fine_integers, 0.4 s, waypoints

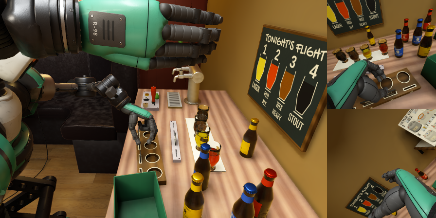R 496 -276 488, 79 61 -4, 61 -79 -6, 96, tips 15 -12 123, 21 106 124, 4 106 125, -13 107 122, -28 104 102. L 505 -13 88, -3 -41 -91, -99 15 -3, 20, tips 15 -29 124, 24 -64 125, 7 -65 125, -9 -40 65, -22 -39 59. Base. Camera 375 -580 509, 29 84 -46, 95 -32 3
49634,-27585,48819,-18849,-5758,-17710,9600,1493,-1205,12306,2112,10565,12424,394,10633,12532,-1255,10668,12163,-2815,10436,10223,50501,-1253,8796,18240,-21350,4345,2038,1511,-2905,12439,2400,-6425,12519,680,-6460,12523,-940,-3956,6535,-2160,-3942,5926,0,0,0

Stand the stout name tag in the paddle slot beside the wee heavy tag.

49685,-27544,48792,-18855,-5760,-17702,9600,1492,-1200,12307,2112,10562,12425,393,10631,12533,-1256,10666,12164,-2815,10434,10224,62048,3276,9192,16627,-22335,3622,2020,1500,-2893,12394,2392,-6500,12592,678,-6468,12520,-1039,-4051,6613,-2137,-3897,5857,-14,20,-1
